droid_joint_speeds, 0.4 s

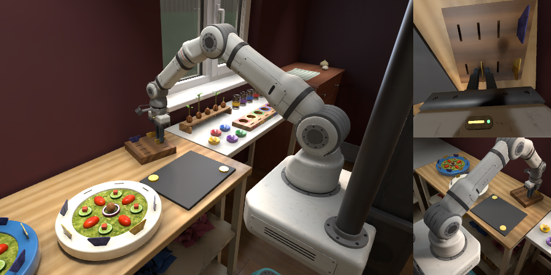R joints 0 57 75 1 49 -78, 716 6 862, 0 1 -100, 98 -20 -1, 14. Torso joints 545. Base. Camera -101 689 1406, 56 -69 -45, -77 -64 3

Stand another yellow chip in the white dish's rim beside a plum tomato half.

[0.00, 0.02, -0.01, 0.00, -0.01, 0.00, 0.95, 0.000, 0.000, 0.000, 0.000]
